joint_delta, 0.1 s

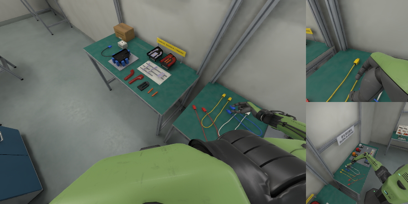R joints -43 73 60 31 129, 314 -614 73, 36 51 -78, 76 -65 -8, 18, tips 15 24 124, 15 70 125, 6 44 74, -10 40 66. Torso joints 779. Base. Camera 114 -13 707, 48 -9 -87, -18 -98 0

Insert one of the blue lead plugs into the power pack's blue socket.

R532455431543532501t500500500i499500500m500500500r500500500 B500500500
